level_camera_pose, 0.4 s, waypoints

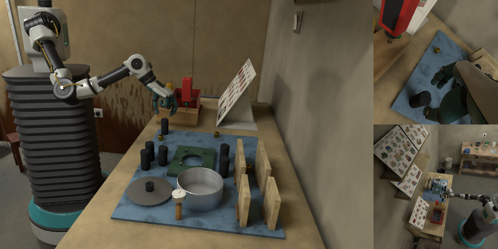R -82 392 1031, 0 100 0, 99 0 -13, 44, tips 15 17 125, 23 76 126, 6 76 126, -10 40 67, -22 39 60. Base. Camera 505, 1 40 92, 100 -3 0
R480598508500600500599500487044t500500500i500500500m500500500r500500500l500500500 B500500500

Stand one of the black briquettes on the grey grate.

R480608508500600500599500488044r500500499
